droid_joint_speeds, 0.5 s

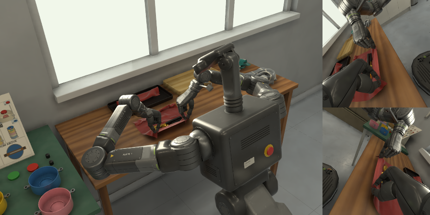R joints 81 42 -60 114 93 -74 -10, 436 -62 55, -9 3 -100, 20 98 1, 0, tips 15 40 124, 16 55 125, 7 45 63, -10 43 56, -22 42 51. L joints 83 50 -62 113 100 -73 -19, 444 115 54, -9 -2 -100, -19 98 0, 0, tips 15 -40 124, 16 -55 125, 7 -45 63, -10 -43 56, -22 -41 51. Torso joints 145. Base. Camera -550 696 937, 71 -44 -55, -56 -82 -6

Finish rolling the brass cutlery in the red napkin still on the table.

[0.07, -0.12, 0.04, -0.37, 0.24, -0.15, -0.14, 1.00, 0.000, 0.000, 0.000, 0.000, 0.000, 0.000, 0.000, 0.000, 0.000, 0.000, 0.000, 0.000, 0.000, 0.000, 0.000, 0.07, -0.16, 0.03, -0.39, 0.21, -0.20, -0.12, 1.00, 0.000, 0.000, 0.000, 0.000, 0.000, 0.000, 0.000, 0.000, 0.000, 0.000, 0.000, 0.000, 0.000, 0.000, 0.000, 0.000, 0.000, 0.000, 0.000]
